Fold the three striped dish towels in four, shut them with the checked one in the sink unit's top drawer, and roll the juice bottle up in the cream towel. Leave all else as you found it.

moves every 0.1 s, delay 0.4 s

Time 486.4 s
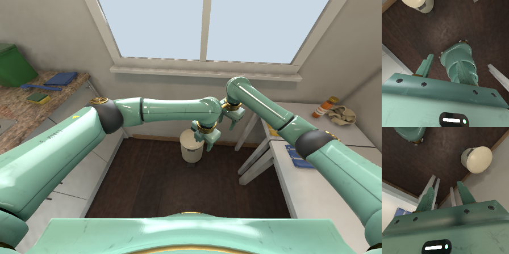C552 R540625349500600500432500573056e584578292 L511626322500600500568500427056e441561307 E500552

B527481445
B527481445
B527481445
B527481445
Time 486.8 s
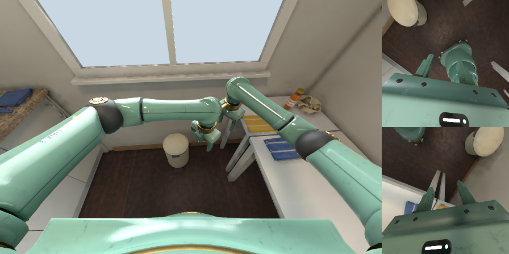C552 R540626349500600500432500573056e582578292 L511626322500600500568500427056e438561304 E500552

B526481447
B526482448
B525482449
B524483450
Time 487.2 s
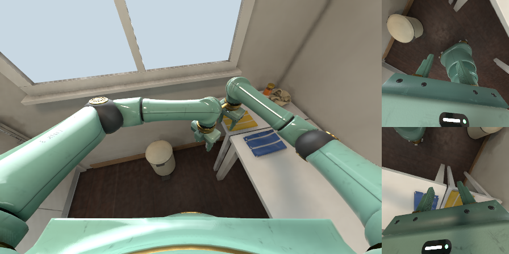C552 R540625349500600500432500573056e581578292 L511626322500600500568500427056e438561304 E500552

B523484452
B522485455
B521485457
B520486460
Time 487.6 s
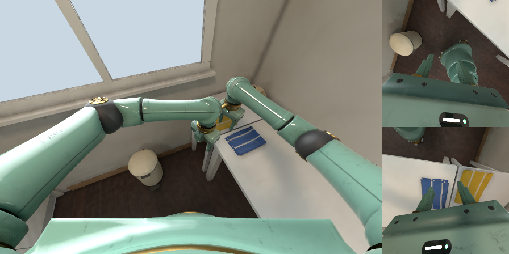C552 R540626349500600500432500573056e582578292 L511626322500600500568500427056e439561304 E500552

B519487462
B518488464
B516489468
B514490472
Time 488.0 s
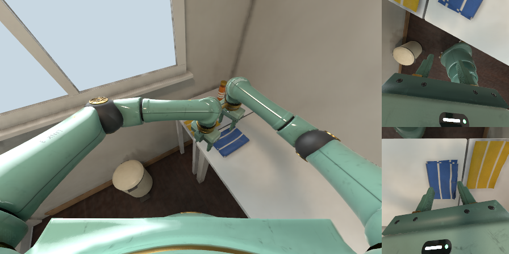C552 R540626349500600500432500573056e582578292 L511626322500600500568500427056e439561304 E500552

B513492475
B511493477
B510494480
B508495485
